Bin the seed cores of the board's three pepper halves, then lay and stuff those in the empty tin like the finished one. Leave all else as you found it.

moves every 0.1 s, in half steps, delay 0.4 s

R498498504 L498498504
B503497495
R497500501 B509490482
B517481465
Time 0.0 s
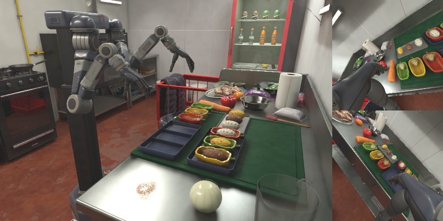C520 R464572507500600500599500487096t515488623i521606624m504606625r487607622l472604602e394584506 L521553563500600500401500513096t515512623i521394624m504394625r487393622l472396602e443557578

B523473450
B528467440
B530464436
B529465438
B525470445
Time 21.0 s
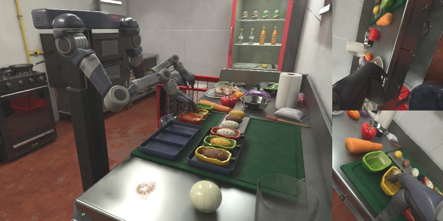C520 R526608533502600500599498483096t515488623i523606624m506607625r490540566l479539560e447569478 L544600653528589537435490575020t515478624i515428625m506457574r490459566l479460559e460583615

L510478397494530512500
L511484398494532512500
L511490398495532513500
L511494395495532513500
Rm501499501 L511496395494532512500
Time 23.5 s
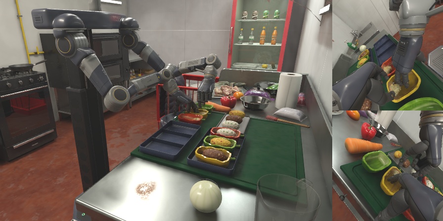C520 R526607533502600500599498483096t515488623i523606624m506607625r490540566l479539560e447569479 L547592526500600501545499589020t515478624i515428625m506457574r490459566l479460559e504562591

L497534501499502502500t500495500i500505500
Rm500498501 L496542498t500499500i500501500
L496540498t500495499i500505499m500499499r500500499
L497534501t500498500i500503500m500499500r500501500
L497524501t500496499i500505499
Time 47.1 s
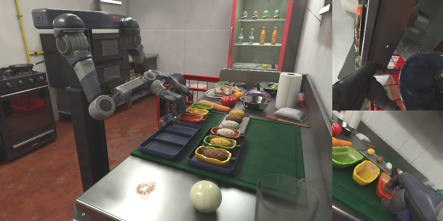C520 R517601515527595486585469458018t515530624i524563625m506563625r490540566l479539560e431578474 L539637704526582551411500545096t516513623i524394624m506393625r490459566l479461560e466574630

hold
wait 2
Rt500504500i500497500m500496500 L499476479496500503500e485510490
Rt500505500i500496500m500495500 L499452457491502504500
Rt500505500i500496500m500495500 L501438440487502507500
Rt500505500i500496500m500495500 L503428432485504508500
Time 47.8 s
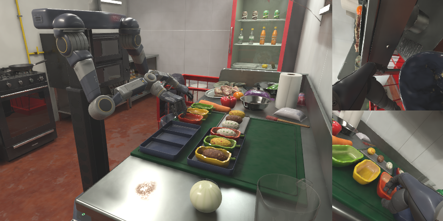C520 R518602515527595486585469458018t515530624i524563625m506563625r490540566l479539560e431577474 L539637704526582551411500545096t516513623i524394624m506393625r490459566l479461560e466574630

Rt500505500i500496500m500495500 L505424428485504508500
Rt500505500i500496500m500494500 L505424428484504510500
Rt500500499i500495500m500499499 L508428428484504510500
Rt500500499i500495500m500500499 L510430427485504508500
Rt500506498i499499499m500497498 L515434422485504508500
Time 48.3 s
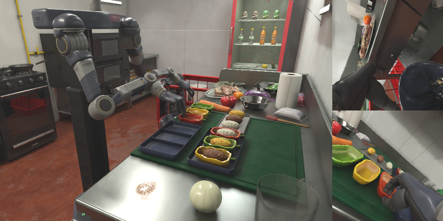C520 R518602515527595486585469458008t515535625i524559625m506557626r490540566l479539560e431577474 L540624692522587543412499547096t516513623i524394624m506393625r490459566l479461560e461579624

Rt501513497i499499498m500494498r500501498l500501498 L518436420485504508500
Rt501514496i499498498m499494498r500500497l500500497 L526442419485504508500
R497498501t501512497i499496499m499493498r500500497l501500497 L530448419485504508500
R497488501t500510497m499493497r500500497l501500497 L535452417487502507500
R496474498r500500497 L539458414488502505500
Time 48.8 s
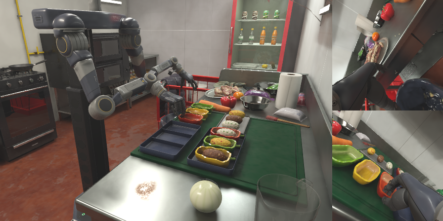C520 R518602515527595486585469458004t515536624i524554626m507555625r490540566l479539560e431577474 L543605671516594529413499550096t515513623i524394624m506393625r490459566l479461560e462580621

R496454495t500511496i499495498r500500497l500500498 L542464414488504505500
R492440489501502498500m499492496r500500497l500500498 L545468415490504506500e536484505
R476450463499502497500t501512496i499494498l500500498 L549472417490502506500e537484503
R461472435497502496500t501514495i499493497m500491495r500501497l500501498e445514472 L552476416491502504500e542482497
R453488420496502494500e417522473 L551476414492502503500
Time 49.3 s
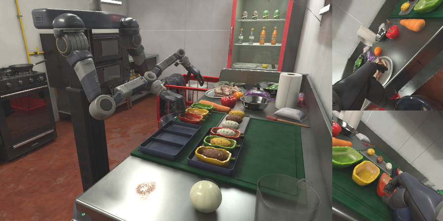C520 R518600515527595486585469458002t515539625i524556626m506554626r490540562l479539555e431577474 L552591647510598517415499553096t515513623i524394624m506393625r490459566l479461560e469578621

R453496420496504494500l500501499e408524482 L549474413492502503500
R463498436498504495500i498494498r499501499l500501499e422518494 L550476415491502504500
R473498455e445510499 L552478421491502504500
R487498478 L542482434492502503500
R495498493498500499500r500502499l500501499 L530486450495502502500
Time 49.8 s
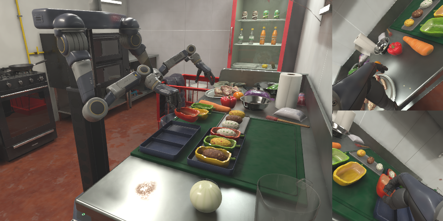C520 R511589502530594484584466457001t515539624i524555625m507554626r491541557l479540552e422579469 L566584623504600508416499555096t515513623i524394624m506393625r490459566l479461560e481573621

L514492473
L502496492498500499500
hold
hold
L496498500
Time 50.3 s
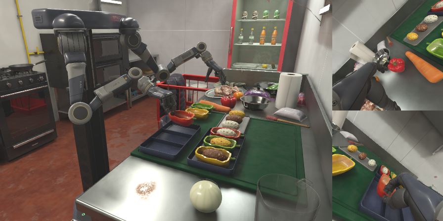C520 R505589492532593483582464456001t516539624i523556625m508554626r490542556l478541551e409582468 L578579603500600501418499557096t515513623i524394624m506393625r490459566l479461560e493566617

R498500499
hold
R498500499
hold
hold
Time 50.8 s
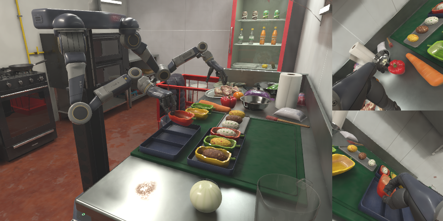C520 R505589492532593483582463456001t516539624i523556625m508554626r490543556l478542551e409582468 L579579602500600500418500557096t515513623i524394624m506393625r490459566l479461560e493566617

Rt500513496i499494498m498490495
hold
hold
hold
hold
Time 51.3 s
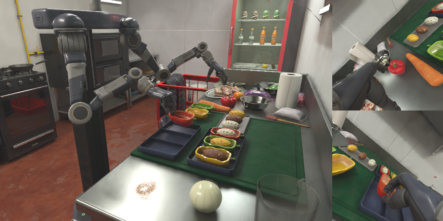C520 R505589492532593483582464456001t516539624i523556625m507554626r490543556l478542551e409582468 L579579602500600500418500557096t515513623i524394624m506393625r490459566l479461560e493566617

hold
hold
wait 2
R496512498500490500500
R496526498500480500500
R494538499501484498500
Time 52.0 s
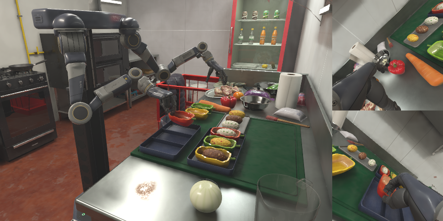C520 R505589492532593483582464456001t516539625i523556626m507554626r490543556l478542551e409582468 L579579602500600500418500557096t515513623i524394624m506393625r490459566l479461560e493566617

R494546499501492498500
R496538500500496500500
R498524499
hold
hold
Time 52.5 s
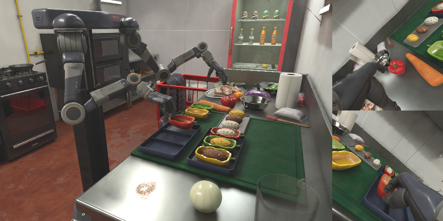C520 R505596492534593486586463465001t516539625i523556626m507553626r490543556l478542551e402581466 L579579602500600500418500557096t515513623i524394624m506393625r490459566l479461560e493566617

R496498500
hold
hold
hold
R498500499t499512496i499495498m499492495
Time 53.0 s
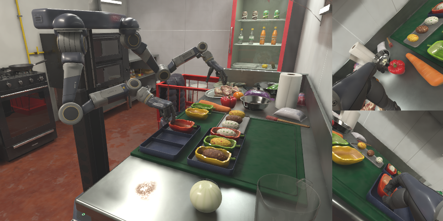C520 R505601492534593487587464466001t516539625i523556625m507553626r490543556l478542551e400581465 L579579602500600500418500557096t515513623i524394624m506393625r490459566l479461560e493566617

Rt500505498i500498499m500496498
Rt500499500i500501500m500501500
Rt500498500i500502500m500502500
Rt500497500i500503500m500503500
Rt500496500i500504500m500503500
Rt500495500i500505500m500506500r500499502l500499501
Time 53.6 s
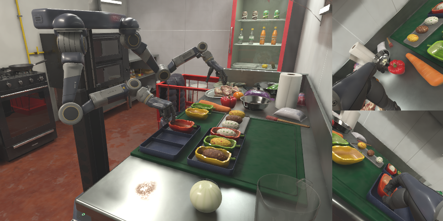C520 R505601492534593487587464466002t515538625i523556625m507554625r490543556l478542551e400581465 L579579602500600500418500557096t515513623i524394624m506393625r490459566l479461560e493566617

Rt500497500i500502500r500498506l501498505
Rr500499505l500498504
Rr500499503l501498504
Rr500500502l501498503
R498498499r500500502
